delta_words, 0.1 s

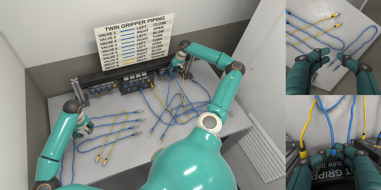R 219 998 883, -15 99 0, -92 -14 -35, 6, tips 0 -12 145, 12 10 147, -12 12 146. L -267 927 420, -1 100 0, -69 0 -73, 15, tips 0 17 146, 12 -16 146, -12 -15 147. Base. Camera 1128, 2 82 58, 100 -2 0

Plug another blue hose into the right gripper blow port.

R down 1 away 1 tipaway 1 close 6t500521489i500483492m500483492 L left 1 down 1 away 2 tipaway 0t500500500i500499500m500500500 B500500500
